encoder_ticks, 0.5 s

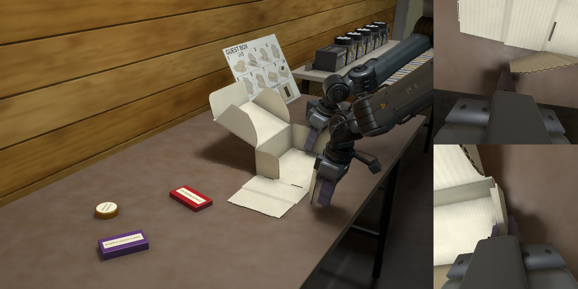R joints -9 15 -55 87 26 -57 34, 276 -68 29, 31 -1 -95, -2 -100 0, 13. L joints -46 22 -17 104 3 -45 25, 115 248 30, 17 -1 -99, -3 -100 0, 0. Torso joints 652. Base. Camera -185 1243 611, 49 -78 -39, -85 -53 1
1942,2220,1426,3035,2349,1405,2429,13,1525,2303,1850,3231,2080,1534,2327,0,652,0,0,2048

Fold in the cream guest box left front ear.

1940,2222,1429,3039,2346,1407,2430,8,1605,2261,1844,3205,2069,1474,2308,0,652,0,0,2048
